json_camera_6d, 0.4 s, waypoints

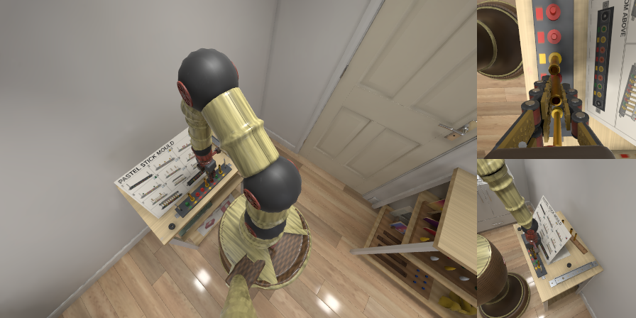R -157 91 951, -2 52 86, -75 -57 33, 13. Base. Camera 1755, 0 -51 -86
{"arm": {"position": [-0.157, 0.091, 0.951], "rotation": [-0.656, 0.641, -0.398, -0.755, -0.568, 0.328], "gripper": 0.013}, "base": [0.000, 0.000, 0.000]}

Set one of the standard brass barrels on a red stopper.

{"arm": {"position": [-0.157, 0.092, 0.952], "rotation": [-0.656, 0.642, -0.397, -0.755, -0.569, 0.327], "gripper": 0.031}, "base": [0.000, 0.000, 0.000]}
